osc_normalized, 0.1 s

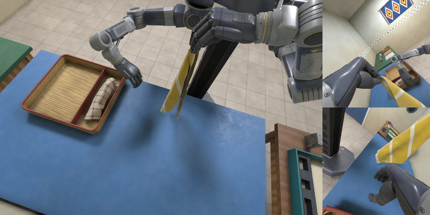R 384 -411 152, 0 0 -100, 5 100 0, 47, tips 15 16 124, 21 78 125, 4 78 125, -12 79 122, -28 81 109. L 454 -166 530, 3 -50 -87, -6 87 -50, 0, tips 14 -39 126, 21 -50 125, 4 -48 126, -13 -47 122, -27 -49 109. Base. Camera 815 -169 817, -45 -7 -89, -32 94 9

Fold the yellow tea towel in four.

[0.000, 0.000, 0.000, 0.000, 0.000, 0.000, 0.02, 0.000, 0.000, 0.000, 0.000, 0.000, 0.000, 0.000, 0.000, 0.000, 0.000, 0.000, 0.000, 0.000, 0.000, 0.000, 0.000, 0.000, 0.000, 0.000, 0.000, 0.000, 1.00, 0.000, 0.000, 0.000, 0.000, 0.000, 0.000, 0.000, 0.000, 0.000, 0.000, 0.000, 0.000, 0.000, 0.000, 0.000, 0.000, 0.000, 0.000]
